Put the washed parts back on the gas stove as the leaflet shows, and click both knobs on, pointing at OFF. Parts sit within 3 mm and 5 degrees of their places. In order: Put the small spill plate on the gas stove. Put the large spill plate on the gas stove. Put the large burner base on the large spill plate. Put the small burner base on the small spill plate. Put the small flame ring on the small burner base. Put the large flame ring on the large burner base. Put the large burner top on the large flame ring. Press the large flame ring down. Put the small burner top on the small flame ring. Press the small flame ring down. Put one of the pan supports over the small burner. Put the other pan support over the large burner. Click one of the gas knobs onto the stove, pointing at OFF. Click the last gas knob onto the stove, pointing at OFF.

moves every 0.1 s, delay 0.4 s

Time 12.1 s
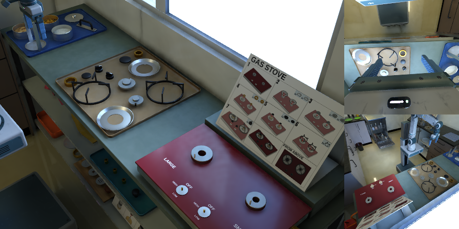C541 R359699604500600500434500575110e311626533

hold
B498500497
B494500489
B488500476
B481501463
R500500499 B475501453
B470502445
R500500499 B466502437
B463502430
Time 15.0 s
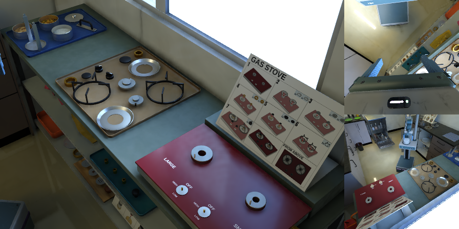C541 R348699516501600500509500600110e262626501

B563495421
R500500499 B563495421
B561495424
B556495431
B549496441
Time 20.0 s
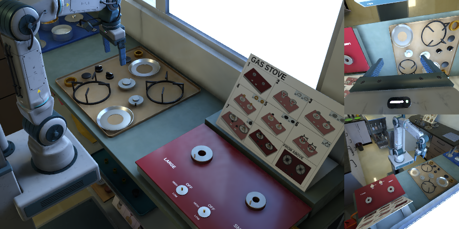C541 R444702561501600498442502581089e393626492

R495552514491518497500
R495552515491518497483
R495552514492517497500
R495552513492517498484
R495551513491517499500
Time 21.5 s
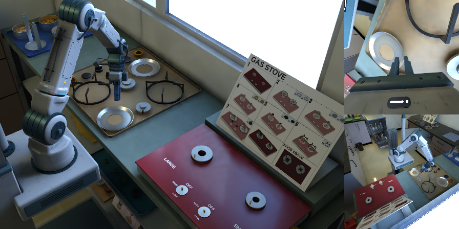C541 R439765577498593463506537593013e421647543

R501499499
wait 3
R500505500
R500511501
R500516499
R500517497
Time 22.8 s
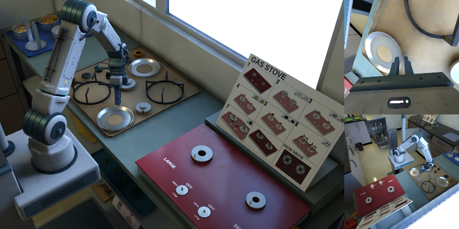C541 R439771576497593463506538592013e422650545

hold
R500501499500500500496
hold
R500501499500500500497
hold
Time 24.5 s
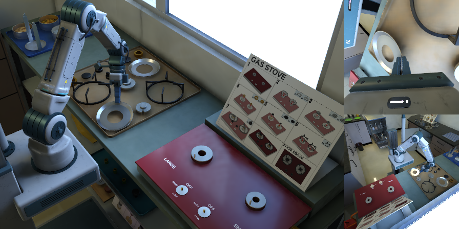C541 R440762575497586449505551586004e420650546

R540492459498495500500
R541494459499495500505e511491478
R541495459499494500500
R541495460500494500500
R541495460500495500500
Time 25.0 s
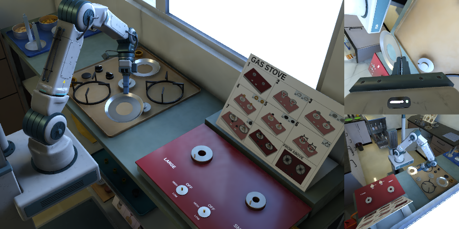C541 R453746561500576435500565576003e421646540

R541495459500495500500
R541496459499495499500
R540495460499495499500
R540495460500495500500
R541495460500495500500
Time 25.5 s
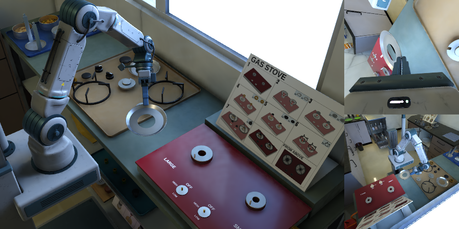C541 R475743539506576435493565576003e426641529

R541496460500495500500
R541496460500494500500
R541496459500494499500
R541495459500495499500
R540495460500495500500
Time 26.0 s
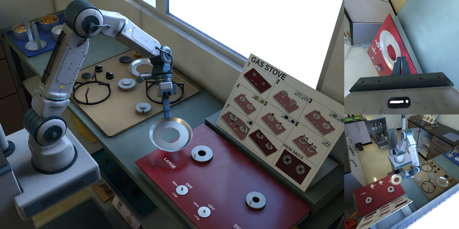C541 R496741518512576436486565574003e432640521

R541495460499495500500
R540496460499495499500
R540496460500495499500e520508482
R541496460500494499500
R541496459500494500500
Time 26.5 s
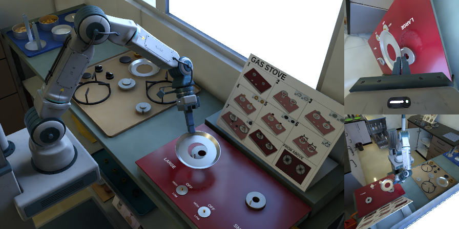C541 R518739496518576437479565573003e439642514

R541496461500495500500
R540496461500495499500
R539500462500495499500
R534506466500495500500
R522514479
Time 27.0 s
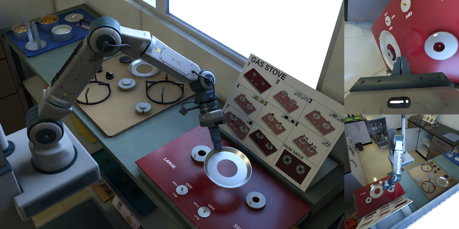C541 R539736474524576439472565570003e450647505

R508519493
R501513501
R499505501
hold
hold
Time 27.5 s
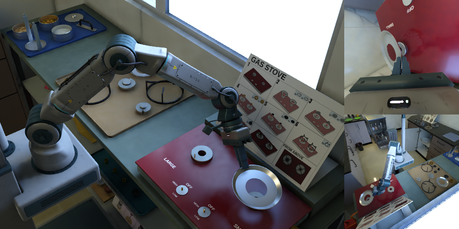C541 R557738456528576442466565568003e462656495

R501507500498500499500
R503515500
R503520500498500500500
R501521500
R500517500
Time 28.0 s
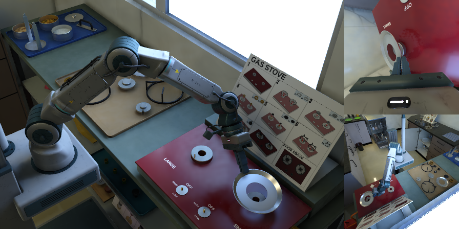C541 R557742456529576442466565568003e463658496

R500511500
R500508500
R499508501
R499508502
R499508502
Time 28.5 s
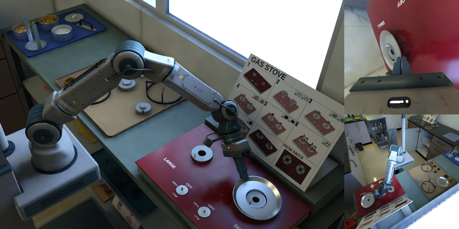C541 R558752456529574440467567566003e467663499

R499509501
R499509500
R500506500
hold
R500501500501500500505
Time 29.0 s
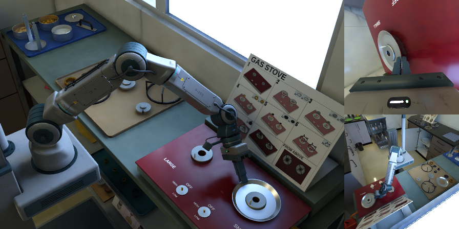C541 R558755456529574439467567566003e468665500

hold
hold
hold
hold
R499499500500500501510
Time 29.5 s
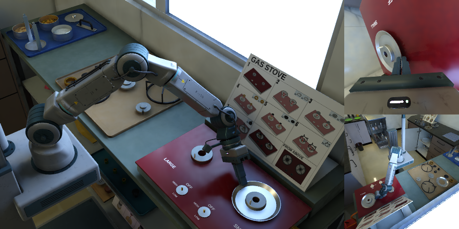C541 R558758456530574439467568566003e469666500

R500499500500500501507
hold
R500500501
hold
hold
hold
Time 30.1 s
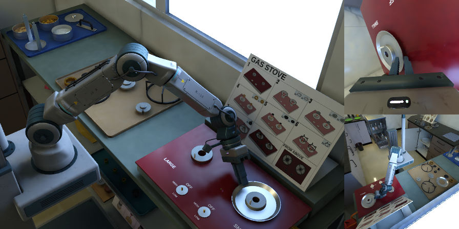C541 R558757456529574439467568566010e469666500

hold
R497490506
R493480513501499500500
R487476522501495500500e480476503
R481480530501491500500e475473505
R476489540502488501500
R472497547502486502500
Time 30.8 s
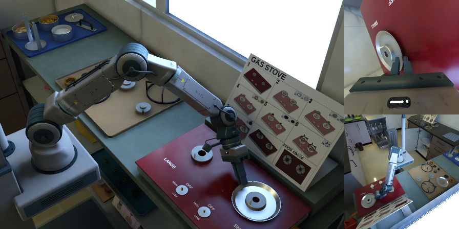C541 R558756457529574439467567566010e468665500

R470502549502485502500
R470503549502485502500
R470503549503485502500
R470503549502485503500
R469503549502485503500
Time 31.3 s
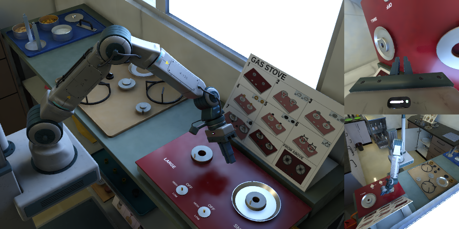C541 R547748475538576447455565561010e455651505

R469503550502485503500
R470503550502484503500
R470503550502484503500
R470503549502485502500
R469503550501485502504
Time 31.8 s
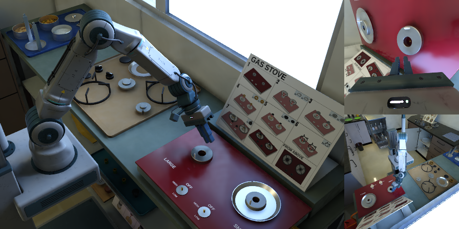C541 R530750504549580464435561546010e439642512

R469503550501485503500
R469503550501484504500
R470503549501484503500e492497503
R470503550501484503500
R469503550501485503497
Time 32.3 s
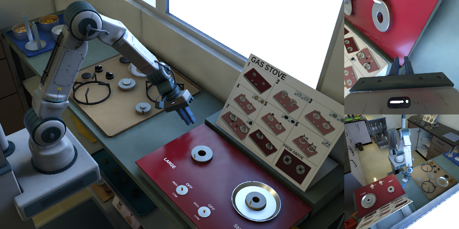C541 R515751528553582479423557529014e431638515

R469503551500485503500
R469503550500484503500
R470504550500484504500
R470503550500484503500
R470503550500484503500
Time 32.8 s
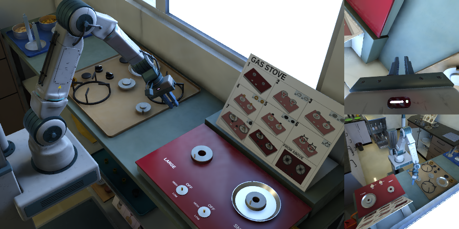C541 R499753555552585496415552507011e426637518

R469503550500484503500
R470503550500485503500
R469503550499485503500
R469503550499484503500
R470503550499484503500
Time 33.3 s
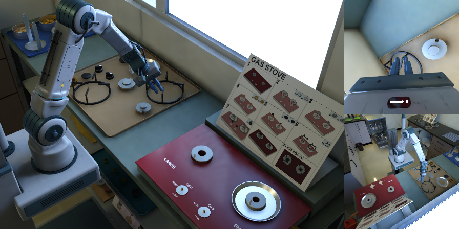C541 R481755584546588511414547478011e425640526

R470503550499484503500
R470503549499485502500
R470503549499485502500
R471507547499485502500e510523523
R475513542499487502500
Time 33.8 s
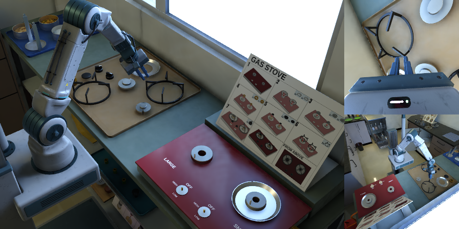C541 R467756609537591520421542456011e428645534

R484518527500492501500
R492520512500496501500
R499513502
hold
hold
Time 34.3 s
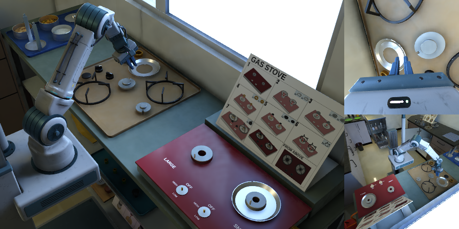C541 R452760634528593526434538435011e432656546

hold
hold
hold
R499505499
R499510499
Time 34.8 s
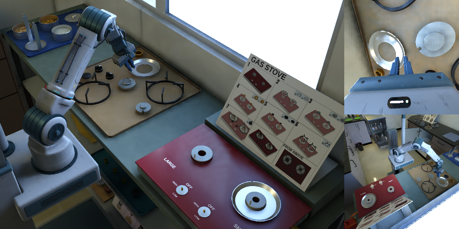C541 R450765637526593527436537433011e433660550

R500515500
R502517502
R503515503
R503510502
R502506501
R501504501
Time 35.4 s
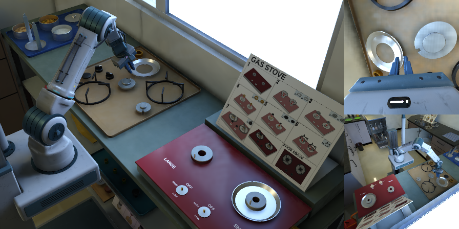C541 R450769637526593527436537433011e433661551

hold
hold
R500500501500500500497
hold
R500501500500500500497
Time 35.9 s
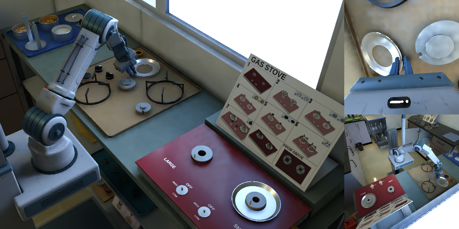C541 R451774638526593527436537433012e434664554

hold
hold
hold
R500491500503500497500
R500479499506500494505
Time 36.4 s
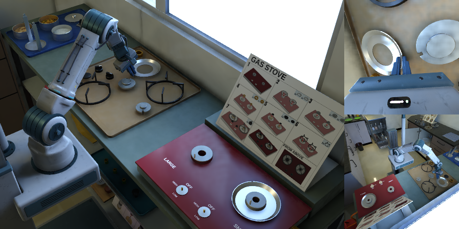C541 R451774638526593527436538433005e433664554

R500466497510501491500
R502459493512502489500
R505458481511506488505e459465480
R510462467509511489500e465469476
R515474455506516493500
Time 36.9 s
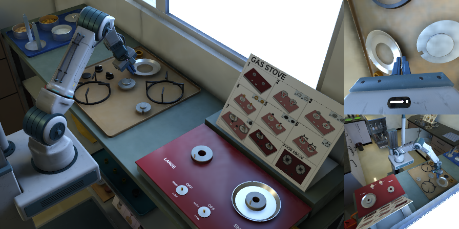C541 R451770638530590532438544435003e429660553

R517486447503518497500
R518493443500520499500
R519495441499520500500
R519495441499520500500
R520495441500520500500
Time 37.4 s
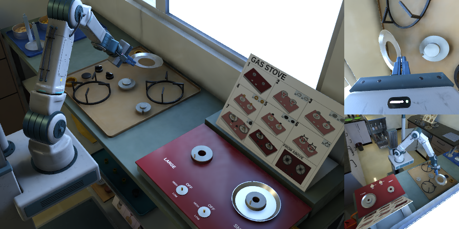C541 R455751625551576540440565453002e411644542

R520495442500520500500
R521495443499521500500
R523494444499521500500
R524494445500520500500
R525494447500520500500
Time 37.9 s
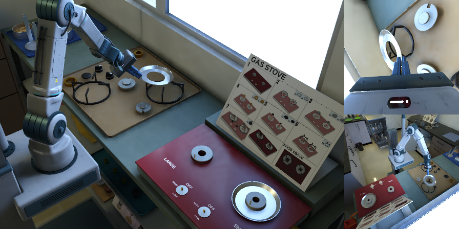C541 R465747591563575518427566480002e408635528

R526495448499520499500
R528495450499520499500
R529494450500520500500
R530494451500520500500
R531494452500520500500
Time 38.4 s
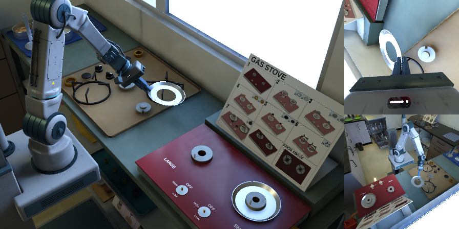C541 R476745564565576496424565505002e408632520

R533494454499520499500
R533494454499520499500
R533494455500520500500
R533494454500520500500
R533495455500519499500
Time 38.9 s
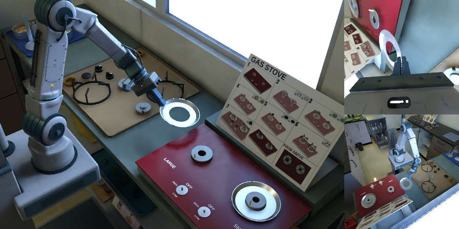C541 R491742538559576473431565532002e413632516

R530496459500518499500
R521503470499513500500
R511510484499507500500
R504509494
R501503499
